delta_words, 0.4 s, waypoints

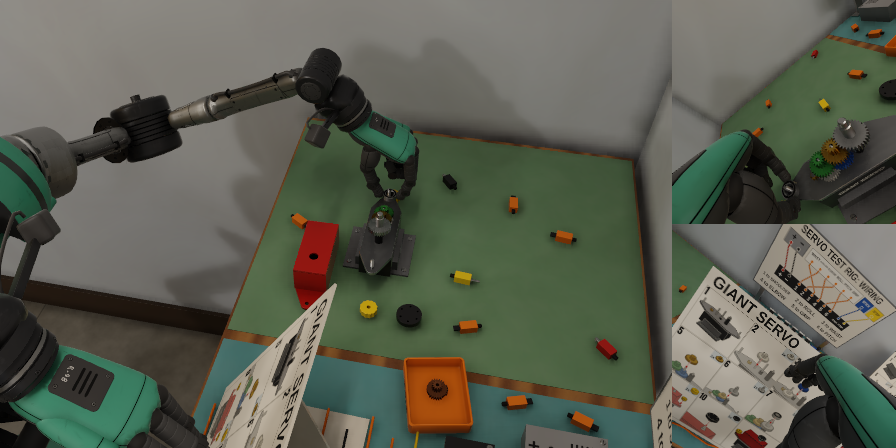R -179 592 300, 0 100 0, 98 0 -22, 96, tips 15 -12 123, 21 106 124, 4 106 125, -13 107 122, -28 104 102. L 77 787 820, 4 100 -1, -98 5 21, 9, tips 15 -29 124, 16 -62 125, 7 -44 72, -10 -40 63, -21 -39 58. Base. Camera 1645, -1 72 69, 100 1 0

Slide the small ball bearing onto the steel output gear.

R right 0 L up 3 tipaway 0 close 9t501492498i501507498m500500496r500500497l501499497 B500500500
